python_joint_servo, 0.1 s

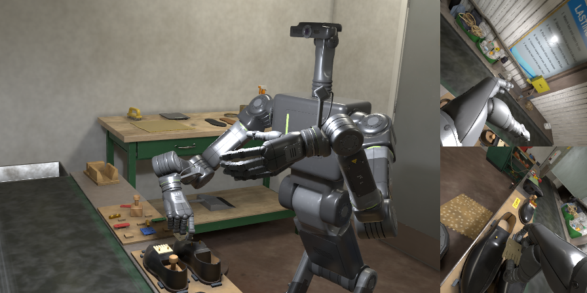R joints 41 22 -32 89 64 -84 -38, 488 -92 94, 0 0 -100, 28 96 0, 27, tips 17 18 107, 16 76 108, 6 44 63, -10 42 56, -22 41 51. L joints 52 28 -1 94 66 -77 80, 589 212 445, 24 -96 -12, -92 -26 29, 96, tips 15 12 123, 21 -106 124, 4 -106 125, -13 -107 122, -28 -104 102. Torso joints 378. Base. Camera 1312 908 688, -67 -70 -24, -73 68 4
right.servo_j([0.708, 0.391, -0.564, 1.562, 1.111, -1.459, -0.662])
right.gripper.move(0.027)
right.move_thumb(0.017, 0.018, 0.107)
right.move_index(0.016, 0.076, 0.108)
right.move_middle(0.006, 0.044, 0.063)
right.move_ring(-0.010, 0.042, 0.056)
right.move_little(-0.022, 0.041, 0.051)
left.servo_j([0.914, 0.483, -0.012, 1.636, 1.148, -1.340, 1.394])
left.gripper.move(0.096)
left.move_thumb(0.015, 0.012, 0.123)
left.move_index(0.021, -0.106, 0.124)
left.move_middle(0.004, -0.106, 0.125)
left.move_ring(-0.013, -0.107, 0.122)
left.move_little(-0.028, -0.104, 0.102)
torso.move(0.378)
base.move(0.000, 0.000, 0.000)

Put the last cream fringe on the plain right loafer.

right.servo_j([0.693, 0.391, -0.568, 1.585, 1.117, -1.467, -0.647])
right.gripper.move(0.012)
right.move_thumb(0.017, 0.025, 0.105)
right.move_index(0.017, 0.069, 0.106)
right.move_little(-0.021, 0.041, 0.051)
